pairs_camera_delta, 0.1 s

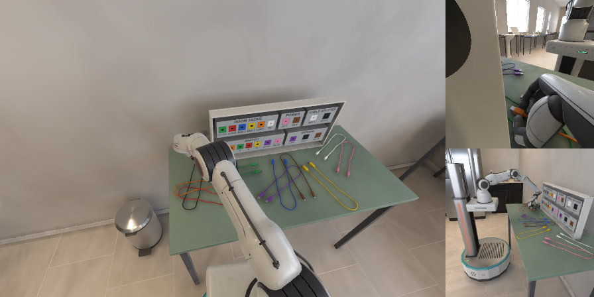R 23 136 1001, 51 41 75, 54 53 -66, 8, tips 24 45 154, 25 88 157, 9 62 105, -14 57 94, -30 55 85. Base. Camera 801, 0 -72 -70

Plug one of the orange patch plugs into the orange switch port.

position x=+0 y=+1 z=+1 grip=-1 thumb thumb_x=+0 thumb_y=+0 thumb_z=+0 index index_x=+0 index_y=+0 index_z=+0 middle middle_x=-1 middle_y=+0 middle_z=+0 ring ring_x=+0 ring_y=+0 ring_z=+0 little little_x=+0 little_y=+0 little_z=+0 | base forward=+0 left=+0 turn_left=+0.0
